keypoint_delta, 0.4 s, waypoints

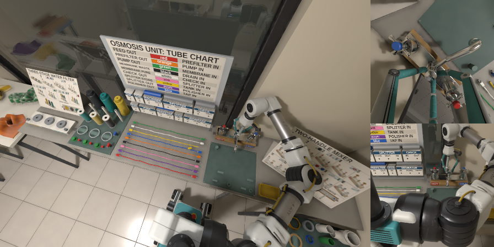R 348 880 452, 1 100 2, -100 1 -4, 26, tips 0 -23 199, 8 14 197, -15 13 199. Base. Camera 974, 0 86 51, 100 0 0

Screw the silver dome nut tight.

R501501497484500497516499506t500528490i488476492m523468485 B500500500
